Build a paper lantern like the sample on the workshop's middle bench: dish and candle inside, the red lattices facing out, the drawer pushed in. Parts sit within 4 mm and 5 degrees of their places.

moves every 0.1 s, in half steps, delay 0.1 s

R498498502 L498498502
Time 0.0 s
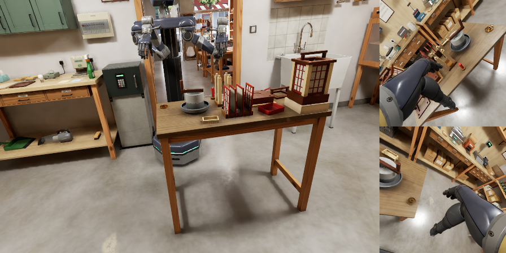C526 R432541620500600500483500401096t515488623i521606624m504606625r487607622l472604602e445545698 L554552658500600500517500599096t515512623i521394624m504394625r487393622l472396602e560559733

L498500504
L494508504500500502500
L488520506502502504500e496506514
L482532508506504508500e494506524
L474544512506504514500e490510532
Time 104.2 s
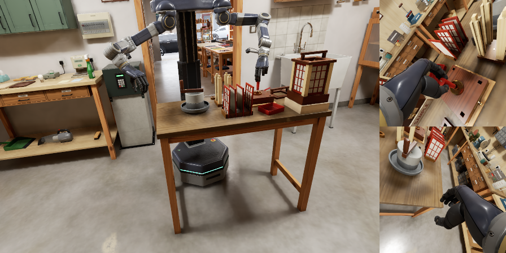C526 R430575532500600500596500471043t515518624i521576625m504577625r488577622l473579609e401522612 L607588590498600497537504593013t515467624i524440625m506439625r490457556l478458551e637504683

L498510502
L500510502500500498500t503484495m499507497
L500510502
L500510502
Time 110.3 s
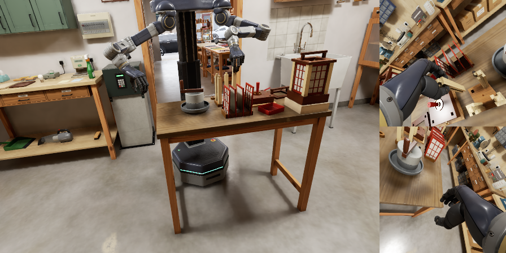C526 R430575532500600500596500471043t515518624i521576625m504577625r488577622l473579609e401522612 L572565581501600498485502599016t515472624i524441626m506441626r490459558l479459553e631519657

L590472469
L588488471
L580506473500502500500t501480493m500510495r499499499e510484528
L552524483e504498518
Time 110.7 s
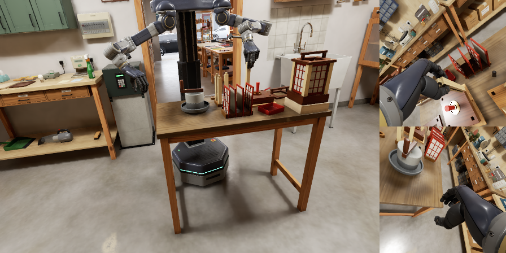C526 R430575532500600500596500471043t515518624i521576625m504577625r488577622l473579609e401522612 L591563574500600498486502599016t515472624i524441626m506441626r490458556l478459551e634514665

L522534494e498512508
L506524502
L502508502
hold
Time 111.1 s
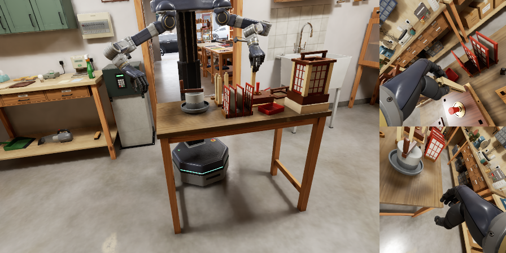C526 R430575532500600500596500471043t515518624i521576625m504577625r488577622l473579609e401522612 L594568573500600498486502599016t515472624i524441626m506441626r490458556l478459551e634516667

hold
hold
L498504502498498498500
L498508502498496498500
L498510502498496498500
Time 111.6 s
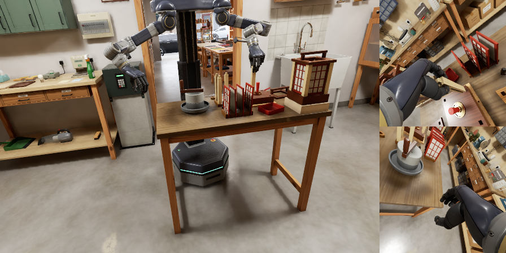C526 R430575532500600500596500471043t515518624i521576625m504577625r488577622l473579609e401522612 L594569573501600497485503599016t515472624i524441626m506441626r490458556l478459551e633517666

L500510500
L498510502
L500510502500500498500
L500510502
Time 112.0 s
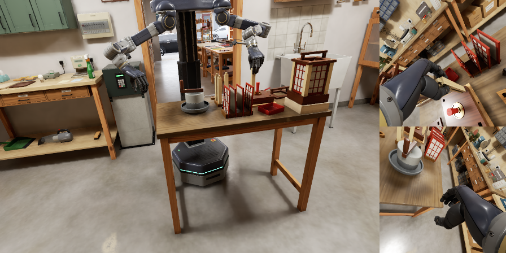C526 R430575532500600500596500471043t515518624i521576625m504577625r488577622l473579609e401522612 L593571573502600497484503599016t515472624i524441626m506441626r490458556l478459551e633519666

L500512504
L502516504
L502498502500500500500
hold
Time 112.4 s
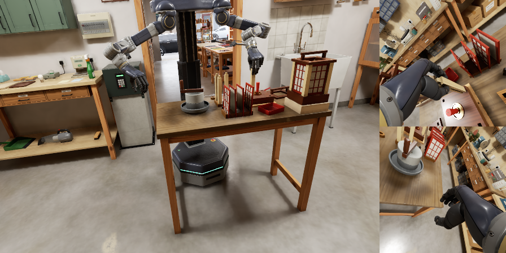C526 R429575532500600500596500471043t515518624i521576625m504577625r488577622l473579609e401522612 L593572572503600496484504599016t515472624i524441626m506441625r490458556l478459551e632519666

hold
hold
hold
hold
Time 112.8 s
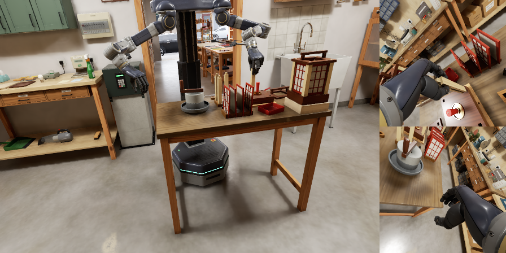C526 R430575532500600500596500471043t515518624i521576625m504577625r488577622l473579609e401522612 L593571572503600497484504599016t515472624i524441626m506441625r490458556l478459551e632519666

L502492504t500486496i499507497m500508497r500499500
L502486502t500486497m500507498
L502488502
Li499506498
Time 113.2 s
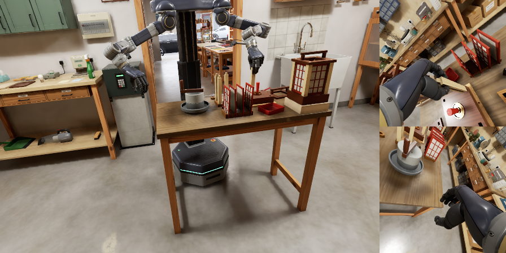C526 R430575532500600500596500471043t515518624i521576625m504577625r488577622l473579609e401522612 L593570572503600496484504599016t514472624i524442625m507440626r490457556l478459551e633518666

hold
hold
L500498502502494494500
L500500502502490488500
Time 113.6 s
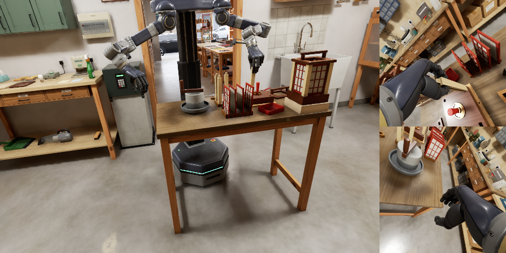C526 R430575532500600500596500471043t515518624i521576625m504577625r488577622l473579609e401522612 L594569572503600497484504599017t514472624i524441625m507440626r490457556l478459551e633518665

L500500500500492490500
Lt502486496m499508496
hold
hold
